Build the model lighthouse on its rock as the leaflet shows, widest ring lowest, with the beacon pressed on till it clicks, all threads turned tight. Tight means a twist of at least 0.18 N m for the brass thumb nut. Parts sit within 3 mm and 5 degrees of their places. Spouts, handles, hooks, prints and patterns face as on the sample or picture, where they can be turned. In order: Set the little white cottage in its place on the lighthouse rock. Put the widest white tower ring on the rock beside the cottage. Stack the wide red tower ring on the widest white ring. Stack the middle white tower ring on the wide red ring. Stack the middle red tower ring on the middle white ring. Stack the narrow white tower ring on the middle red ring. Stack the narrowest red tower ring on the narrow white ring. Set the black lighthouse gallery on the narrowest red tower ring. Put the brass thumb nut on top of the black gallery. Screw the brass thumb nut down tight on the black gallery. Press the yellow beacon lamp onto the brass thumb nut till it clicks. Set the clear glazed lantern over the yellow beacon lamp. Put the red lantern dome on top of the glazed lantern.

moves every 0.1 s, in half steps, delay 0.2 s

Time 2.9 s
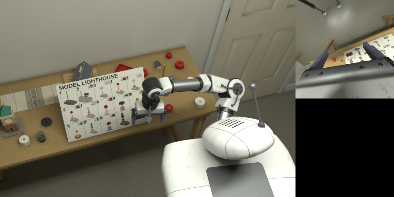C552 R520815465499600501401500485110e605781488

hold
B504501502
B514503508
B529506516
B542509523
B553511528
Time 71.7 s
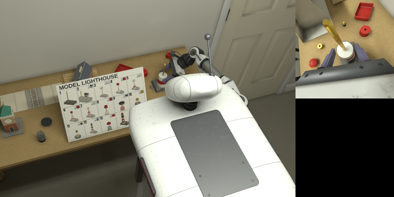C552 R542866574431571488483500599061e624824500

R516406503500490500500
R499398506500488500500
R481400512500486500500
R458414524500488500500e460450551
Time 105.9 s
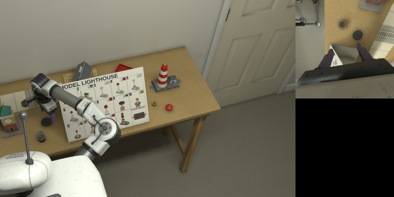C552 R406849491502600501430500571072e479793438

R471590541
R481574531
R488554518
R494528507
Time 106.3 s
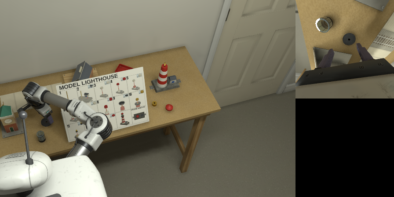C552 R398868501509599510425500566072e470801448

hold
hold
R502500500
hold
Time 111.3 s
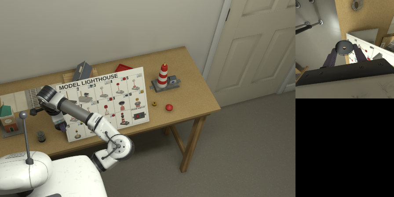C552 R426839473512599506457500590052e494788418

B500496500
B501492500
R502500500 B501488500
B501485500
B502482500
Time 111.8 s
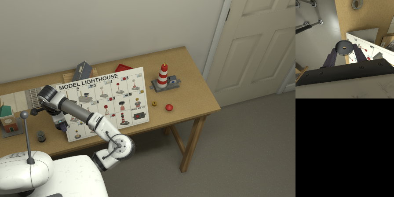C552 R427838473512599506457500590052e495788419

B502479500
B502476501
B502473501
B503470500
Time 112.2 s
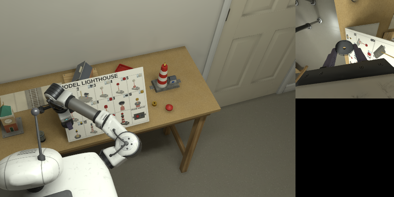C552 R434838476512599506457500590052e502788422

B503468500
B503465500
B503463500
B504461500
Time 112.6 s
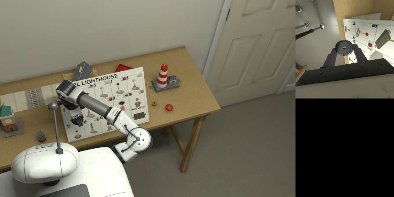C552 R445839482512599506457500590052e513788427

B504459501
B504458501
B504456501
B504455500
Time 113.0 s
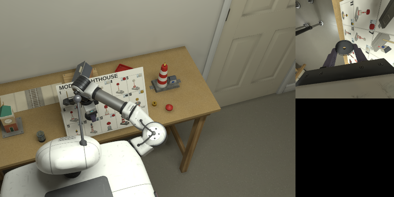C552 R459839488512599506457500590052e527788434

B504454500
B504454500
B504453501
B504453501
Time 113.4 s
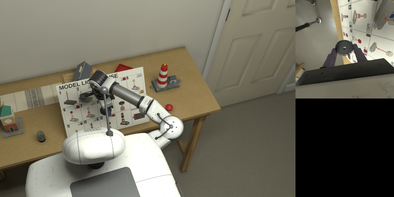C552 R478839498512599506456500590052e549788444

B504453500
B504453500
B504454500
B504455501
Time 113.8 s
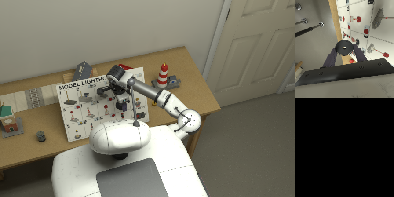C552 R494839505512599506456500590052e562788450

B504456501
B504457501
B504458500
B504460500
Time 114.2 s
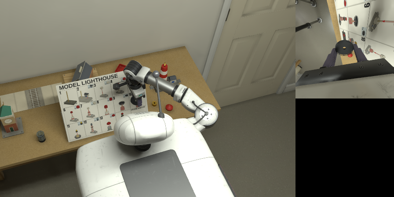C552 R511839513512599506456500590052e579788459

B504462500
B503464500
B503466500
B503469501
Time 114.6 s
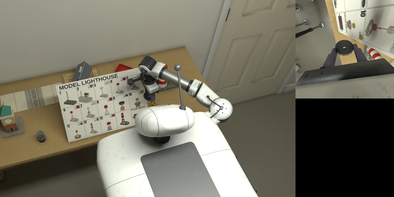C552 R526839521512599506456500590052e594788466

B503472501
B502475500
B502478500
B501481500
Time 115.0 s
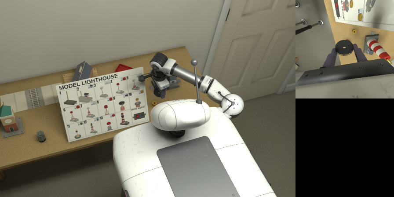C552 R538839526512599506456500590052e606788472

B501484500
B501487500
B501490500
B501493500
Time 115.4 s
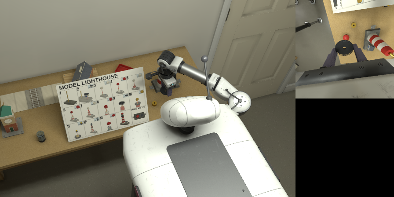C552 R545839530512599506456500590052e614788476

hold
hold
hold
R503482515500508500500
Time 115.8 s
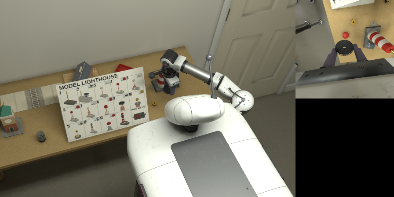C552 R548839531512599506456500590052e616788477

R508464535500514500500
R515456559500522500500
R519456576500526500500
R524460590500530498500
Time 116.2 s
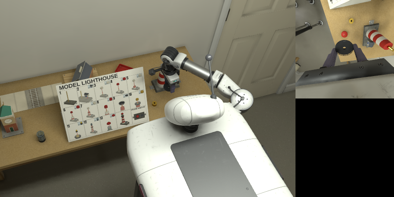C552 R549835534512599506461500592052e615787478

R527466595500528498500
R531482595502520498500
R533500596
R530518593
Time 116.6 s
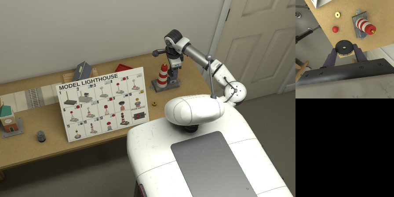C552 R553827552514599502480501598052e608783485

R524530583500500500500
R515536561
R508532537
R504520517
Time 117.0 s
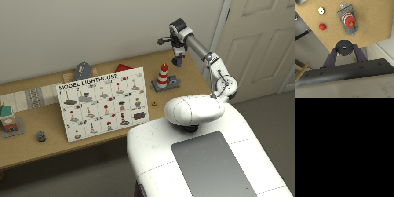C552 R559829570513599502484501599052e601787495

hold
R500502500
hold
hold
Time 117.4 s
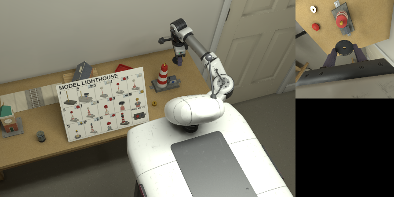C552 R560833575514599502484500599052e599789497

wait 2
R480500499
R459498499
R443498497
R441500497
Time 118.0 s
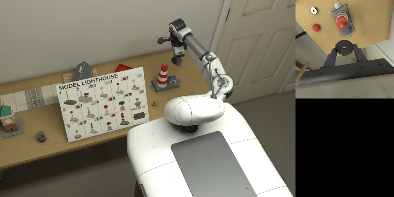C552 R558833575513599502484500599052e599789498

R447504498
R461508499
R480506499
hold
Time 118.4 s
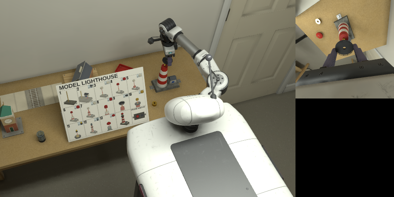C552 R546834575514599502484500599052e594789502

hold
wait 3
R502500500
hold
hold
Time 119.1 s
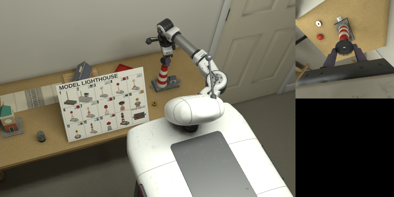C552 R545834575514599502484500599052e593789502

hold
R500504500
R500510500
R500514500
R500516500
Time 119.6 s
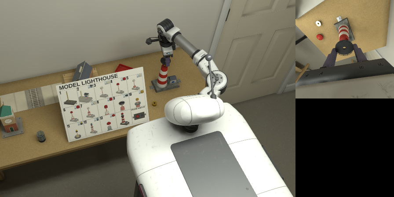C552 R545835575514599502484500599052e593789502

R500516500
R500514500
R500510500
hold
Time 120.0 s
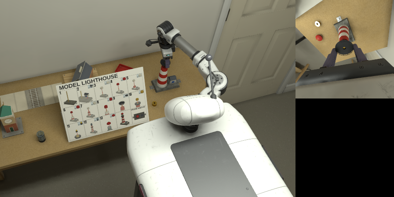C552 R545838575514599502484500599052e593791503

hold
hold
R500512500
R500522500
R500526500
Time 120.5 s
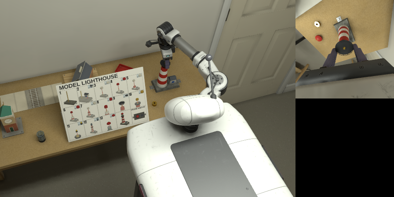C552 R545839575513599502484500599052e594791503

R500518500
R500510500
hold
hold
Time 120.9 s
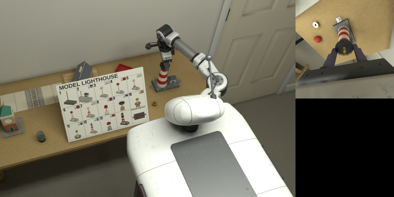C552 R545843575514599502484500599052e594793503

R502506500500500500514
hold
hold
hold
hold
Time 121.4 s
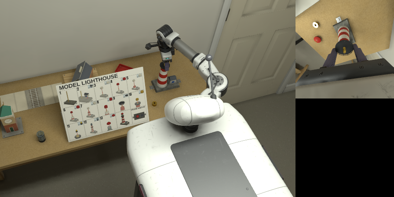C552 R545843575514599503484500599052e594793503

hold
hold
hold
R485480494498502508500
R469464483496506516500
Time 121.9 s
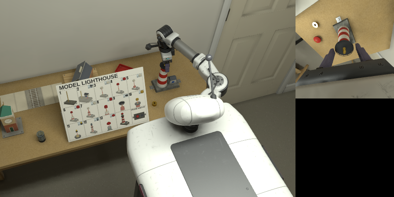C552 R545844575514599502484500599066e595793503

R455464457497508524500
R452482433498510528477
R467512421497510532500
R484542416496512534500
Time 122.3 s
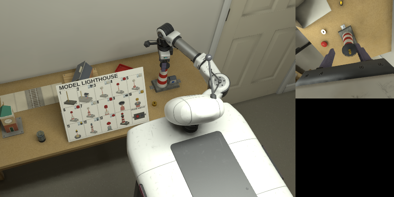C552 R538838569501600500488500599066e596793502

R497566423496512534500
R499576432496510534500
R499584442498510534500
R498586448499510533500
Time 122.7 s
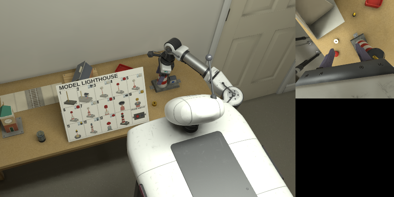C552 R536850551475597499497500600066e614806488

R497586458500508525500
R495582466501504515500
R497566479
R499548487500500502500
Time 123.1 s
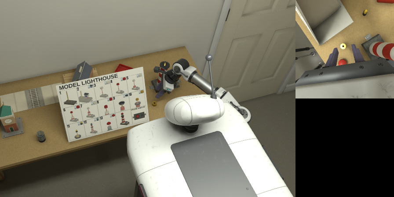C552 R535865543459591501502500600043e622820479

R499526494
hold
hold
hold
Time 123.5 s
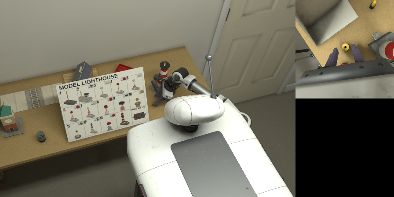C552 R535874540458591501502500600043e624827475

hold
R493514503
R489530504
R489538502
R496532501
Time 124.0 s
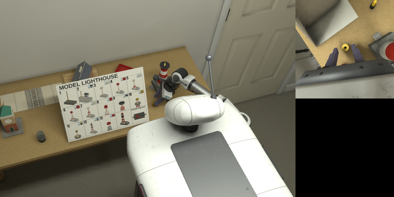C552 R534876541458591501502500600043e624827476

R498518500
hold
hold
hold
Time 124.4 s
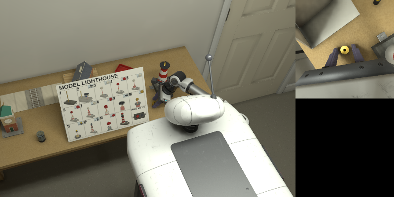C552 R533881541458591501502500600043e623830477

R502500500500500500471
hold
hold
hold
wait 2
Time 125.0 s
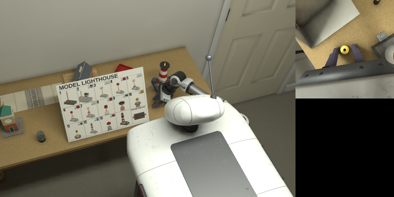C552 R533881541458591501502500600043e623830476

hold
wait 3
R507474504
R517446506
R532420512
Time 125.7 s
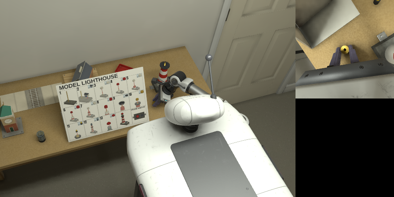C552 R533881541458591501502500600025e623830476

R546408515
R553402520
R551402528
R543406543500498500500
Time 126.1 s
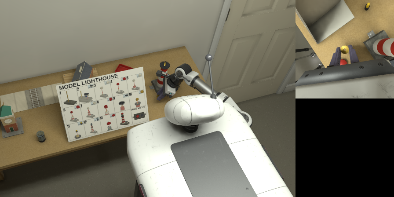C552 R541864544458591501502500600025e625821474

R538412556
R535420570
R535426578
R534436584
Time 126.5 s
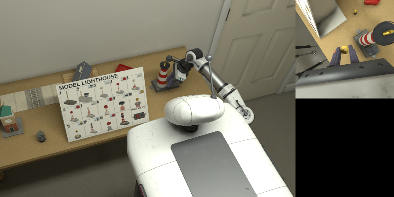C552 R549847551457591501501500600025e623814477

R532446583500500498500
R526470567
R520492548
R513502525
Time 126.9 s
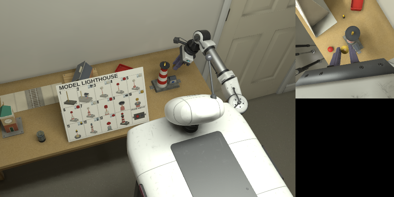C552 R556833568457590500501500600025e615807488

R504502509
hold
hold
hold
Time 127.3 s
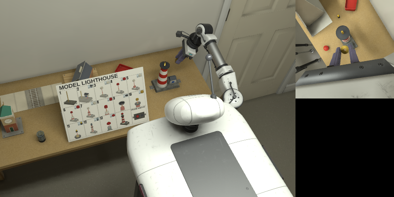C552 R558831574458591500501500600025e611805492

hold
hold
R481498502
R459498501
R442500501
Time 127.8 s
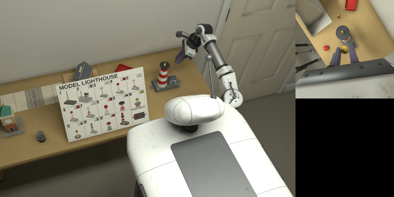C552 R558832574458591500501500600025e611805492

R440502501
R451504501
R463506500
R480504499
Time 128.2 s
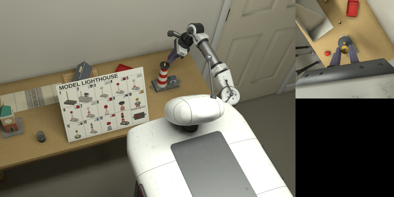C552 R547832574458591500501500600025e609805495

R494502501
hold
R500500500
hold
R500504500
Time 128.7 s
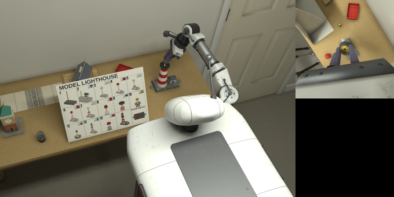C552 R543833574458591500501500600025e607805496

R500510500
R500514500
R500514498
R500514498
R500514500
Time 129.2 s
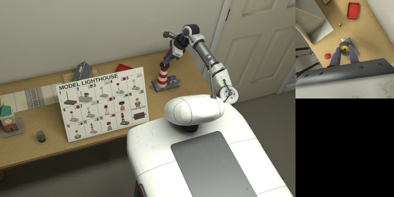C552 R543834574458591500501500600025e607806496

R500510500
hold
hold
hold
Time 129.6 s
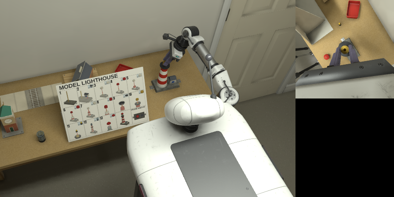C552 R543837574458591500501500600025e608808496

R500506500
R500514500500500500512
R500512500
hold
hold
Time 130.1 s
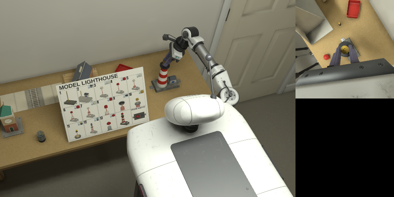C552 R543839574458591500501500600025e608809496

hold
hold
R500500500500500498500
R502502500501500488500
R504502501500500475500
